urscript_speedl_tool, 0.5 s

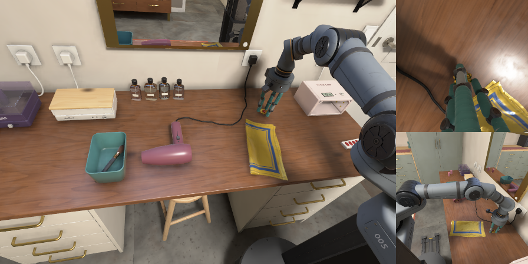R 381 616 720, 0 100 1, 99 0 -11, 37. Base. Camera 645, 8 74 66, 99 -11 0

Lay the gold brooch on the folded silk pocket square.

speedl(in_tool([-0.132, -0.011, -0.088, 0.00, 0.00, 0.00]), a=5)
rq_move(200)
set_base([0.000, 0.000, 0.000])
